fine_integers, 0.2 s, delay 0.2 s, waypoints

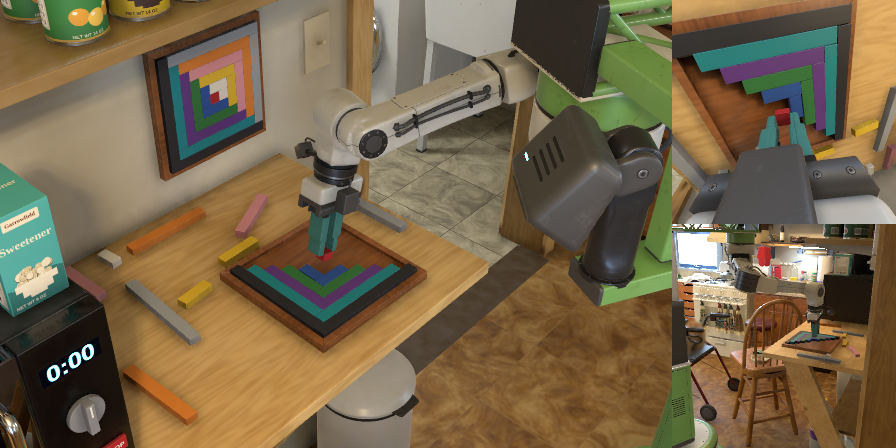R 529 -367 1057, 19 9 -98, 88 43 21, 19. Base. Camera 878 679 1921, -27 -75 -60, -94 34 0
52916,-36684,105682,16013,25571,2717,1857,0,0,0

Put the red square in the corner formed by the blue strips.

53018,-36426,103770,16186,25483,2730,0,-29,2,1
